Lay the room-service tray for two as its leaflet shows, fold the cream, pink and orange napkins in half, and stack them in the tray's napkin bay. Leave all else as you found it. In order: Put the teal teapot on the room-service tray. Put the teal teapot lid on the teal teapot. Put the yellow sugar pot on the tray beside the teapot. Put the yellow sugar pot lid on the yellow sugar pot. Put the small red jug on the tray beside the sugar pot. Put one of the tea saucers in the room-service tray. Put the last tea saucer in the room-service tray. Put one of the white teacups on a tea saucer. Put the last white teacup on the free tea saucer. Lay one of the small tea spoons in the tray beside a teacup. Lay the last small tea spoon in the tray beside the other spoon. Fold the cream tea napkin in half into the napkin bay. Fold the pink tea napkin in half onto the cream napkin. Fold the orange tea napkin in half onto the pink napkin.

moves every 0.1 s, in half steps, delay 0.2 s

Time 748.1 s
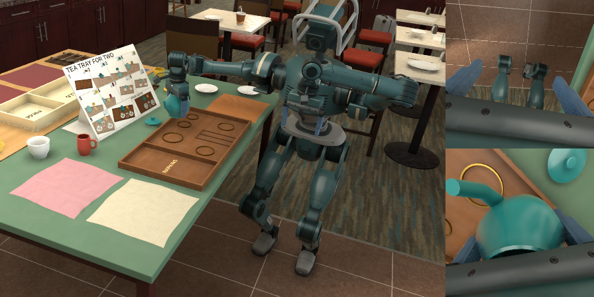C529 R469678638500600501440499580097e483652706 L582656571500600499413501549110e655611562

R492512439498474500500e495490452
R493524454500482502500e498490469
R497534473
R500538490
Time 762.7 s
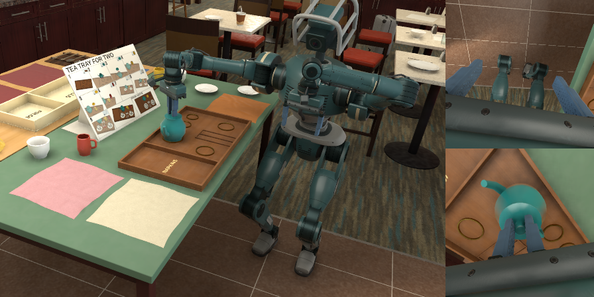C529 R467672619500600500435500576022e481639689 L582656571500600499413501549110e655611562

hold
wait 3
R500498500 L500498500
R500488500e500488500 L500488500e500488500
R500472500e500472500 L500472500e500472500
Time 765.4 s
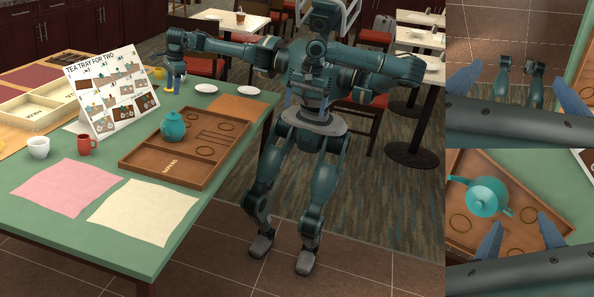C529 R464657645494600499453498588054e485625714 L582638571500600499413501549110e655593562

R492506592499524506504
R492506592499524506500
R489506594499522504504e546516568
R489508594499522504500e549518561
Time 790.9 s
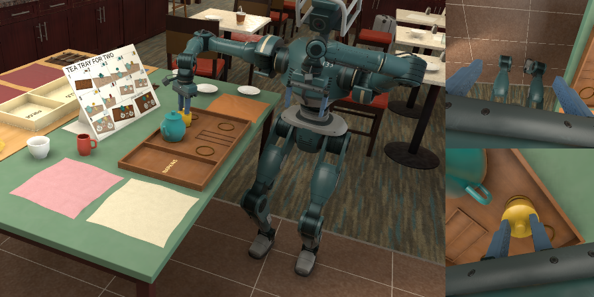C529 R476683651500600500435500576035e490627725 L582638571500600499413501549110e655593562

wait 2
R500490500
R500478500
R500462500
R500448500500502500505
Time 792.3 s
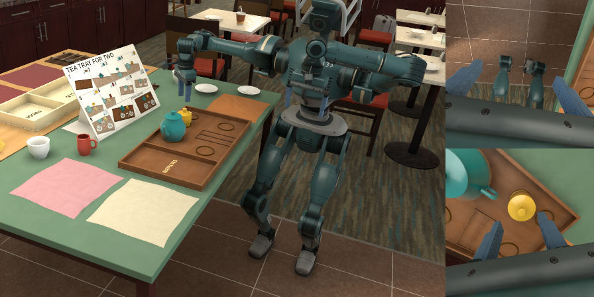C529 R476667650499600500456500590059e488627722 L582638571500600499413501549110e655593562

R498484498500532498500
R499484496500530498505
R499484496500530500500
R499484496500530500504
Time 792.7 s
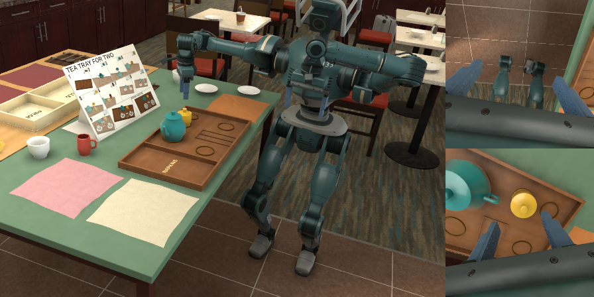C529 R476663649500600500479500598069e488627721 L582638571500600499413501549110e655593562

R499484496500530500500
R498486498500526500500
R500490498500518500500
R500494498500512500500
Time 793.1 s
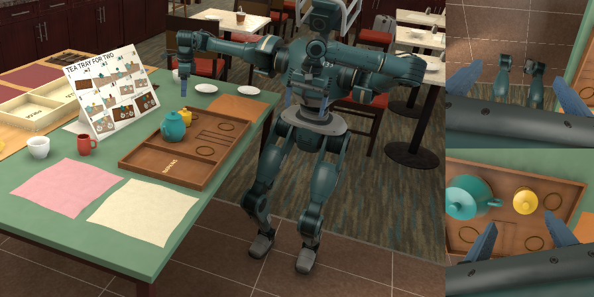C529 R475660648500600500502500600074e487626719 L582638571500600499413501549110e655593562

hold
hold
hold
B502500500
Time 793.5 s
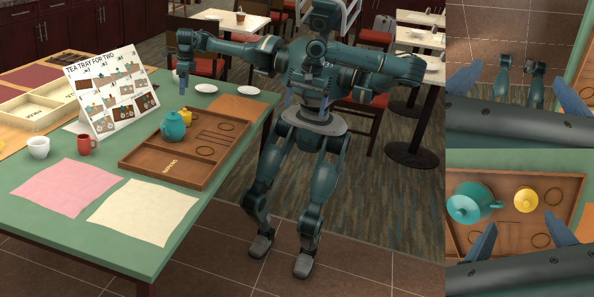C529 R475658648500600500509500600074e487626719 L582638571500600499413501549110e655593562

B509502500
B519504500
B530505500
B539506500
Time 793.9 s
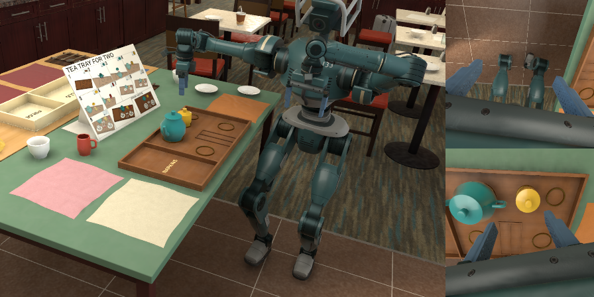C529 R475658646500600499509501600074e486626717 L581638569500600499413501549110e655593561

B546508500
B553510500
B559511500
B563511500
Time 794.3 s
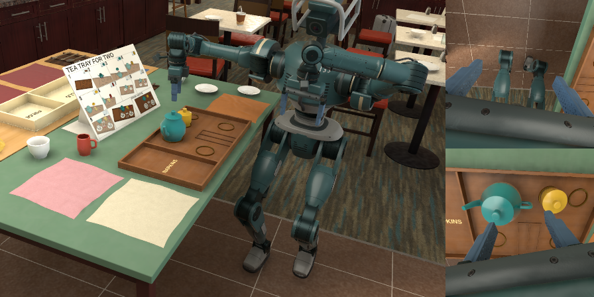C529 R467658626500600499509501600074e479626696 L574638549500600499413501549110e647593540

B565511500
B566511500
B566511499
B563511499
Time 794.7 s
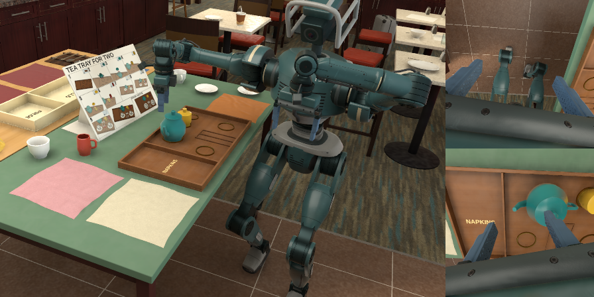C529 R457658598500600500509500600074e469626669 L564638522500600499413501549110e637593512

B559511500
R502498502 B555510500
B549509500
B540507500
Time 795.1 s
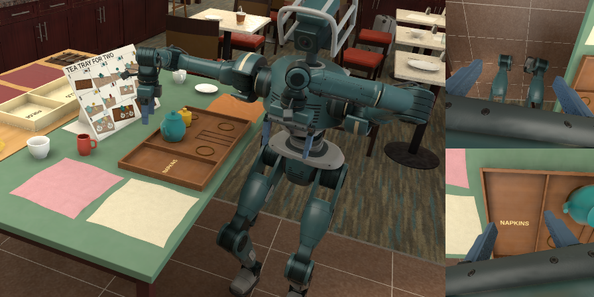C529 R448658573500600500509500600074e459626644 L555638496500600500413501549110e628593487

B531505500
B523504500
B513502500
hold
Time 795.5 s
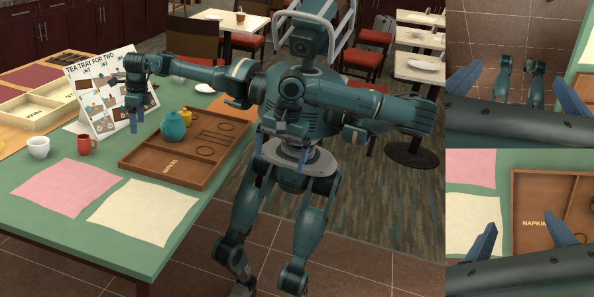C529 R443658560500600500509500600074e455626632 L550638483500600500413501549110e623593475

hold
hold
hold
hold
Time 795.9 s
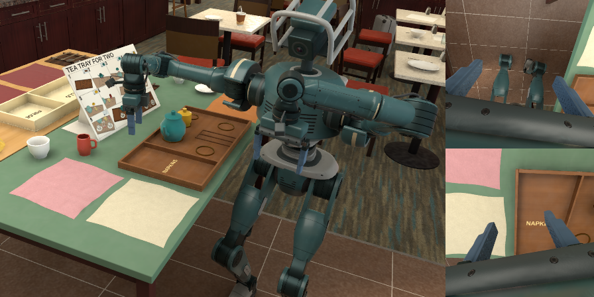C529 R443658558500600500509500600074e454626629 L549638482500600499413501549110e622593472

hold
R495500503500504500500
R489500504500510500500
R482502507500518500500
R476502509500526500500
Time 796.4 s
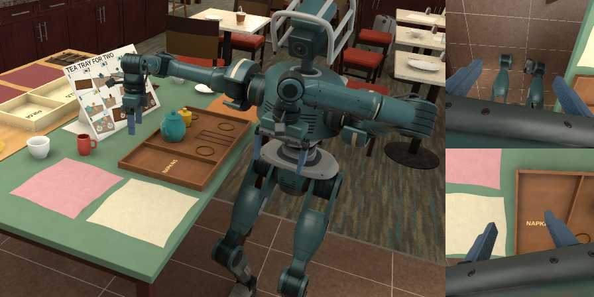C529 R442658558500600500510500599074e454626629 L549638481500600499413501549110e622593472

R471502513500532500500
R469502514500534500500
R469502514500534500500
R469502514500534500500
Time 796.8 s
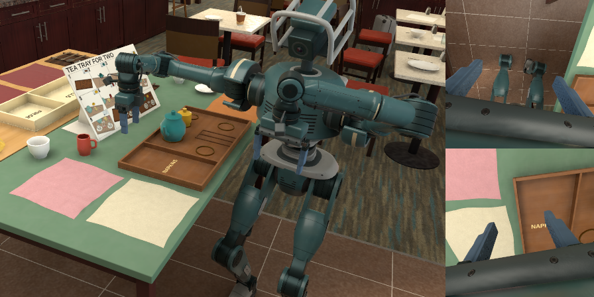C529 R437659560500600500528500596074e454626630 L549638481500600499413501549110e622593472

R469502514500534500500
R467502514500534500500
R467502514502534500500
R469502512502534500500
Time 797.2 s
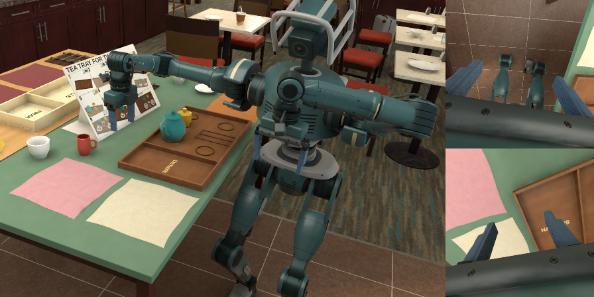C529 R430659563500600500552500585074e455626631 L549638481500600499413501549110e622593472

R469502512500534502500
R469502514500534502500
R469502514500534500500
R467502514500534500500
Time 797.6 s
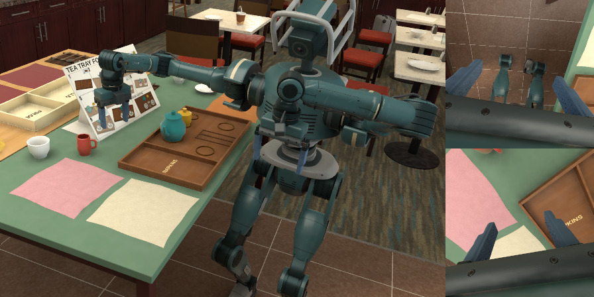C529 R422660567500600500575500566074e455626631 L549638481500600499413501549110e622593472

R469502514500534500500
R471504513500534500500
R471504511500534500500
R471504511502534500500
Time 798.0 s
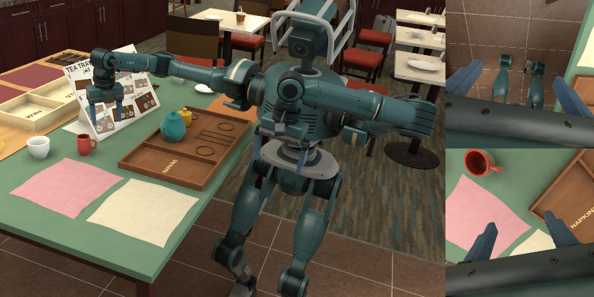C529 R416660569500600500588500547074e454627630 L549638481500600499413501549110e622593472

R471504511502534500500
R473506511500534500500
R473508511500534500500
R473508511500534502500
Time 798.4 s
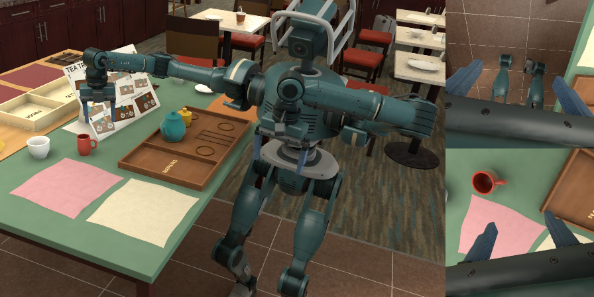C529 R409661572500600500598500519074e454627628 L549638481500600499413501549110e622593472

R473508511500534502500
R475508511500534500500
R476510509500534500500
R476512507500534500500
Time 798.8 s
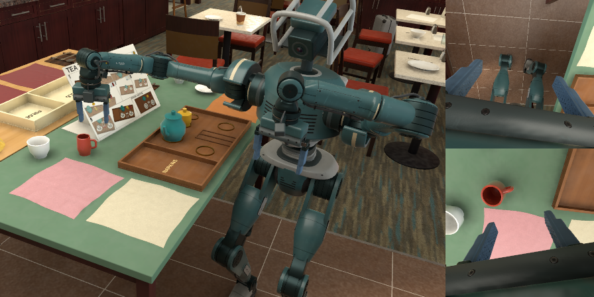C529 R403663575500600500600500493074e453627627 L549638481500600499413501549110e622593472

R478512506500534500500
R478512508502534500500
R480512508502534500500
R480514506500534500500
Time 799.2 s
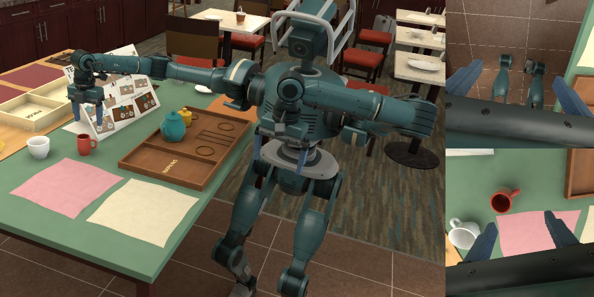C529 R398665576500600500594500467074e452628624 L549638481500600499413501549110e622593472

R480514506500534500500
R480514506500532500500
R482512507500530500500
R485510505500528500500
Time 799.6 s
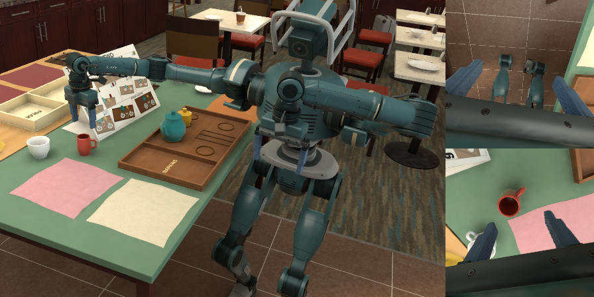C529 R394668578500600500584500446074e452629622 L549638481500600499413501549110e622593472

R487508504500522502500
R491506504500514502500
hold
hold
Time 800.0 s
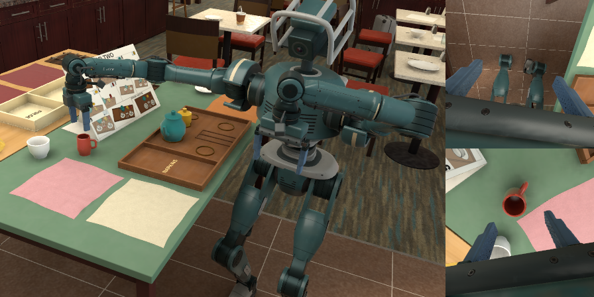C529 R390671579500600500571500429074e451629621 L549638481500600499413501549110e622593472

hold
R502506502
R503516505
R507528507
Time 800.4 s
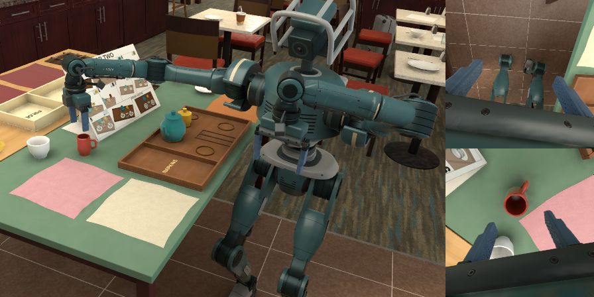C529 R390671579500600500570500428074e451629621 L549638481500600499413501549110e622593472

R506536509500500500497
R508544512500500500497
R506548511
R503550507
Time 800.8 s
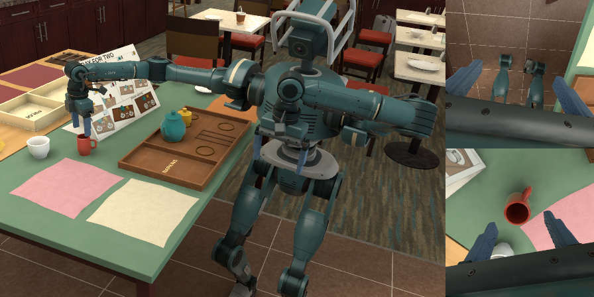C529 R391679581500600500570500428071e452630625 L549638481500600499413501549110e622593472

R502550502
R502548500
R500544500500500500497
R500532500
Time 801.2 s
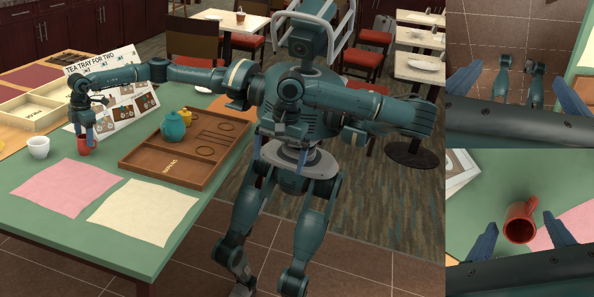C529 R392690582500600500570500429071e453631626 L549638481500600499413501549110e622593472

R500520500
R500510500
hold
hold
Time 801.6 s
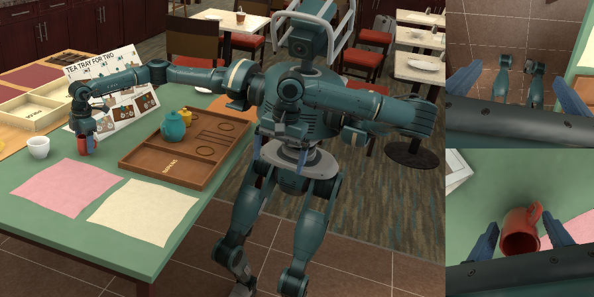C529 R392695582500600500570500429068e453632626 L549638481500600499413501549110e622593472

hold
R500498500500500500495
hold
R500500500500500500495
R500500500500500500495
hold
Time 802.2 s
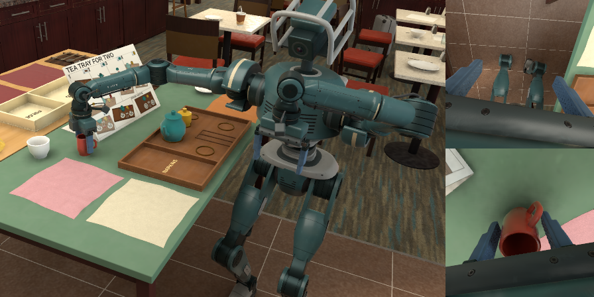C529 R392695582500600500570500429063e453632626 L549638481500600499413501549110e622593472

R500500500500500500495
hold
R500500500500500500495
hold
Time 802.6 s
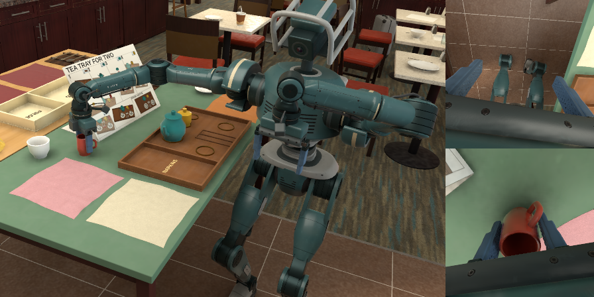C529 R392695582500600500570500429053e453632626 L549638481500600499413501549110e622593472

R500500500500500500495
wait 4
R500488498
R503472496500496500500
R505450497500492500500
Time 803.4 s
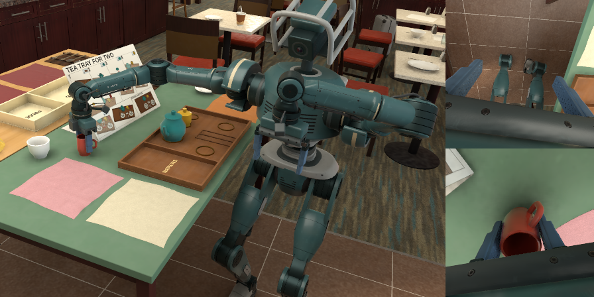C529 R392695582500600500570500429050e453632626 L549638481500600499413501549110e622593472

R507434495500490500500
R513424488500490500500
R518424483500486498500
R517446485500478498500
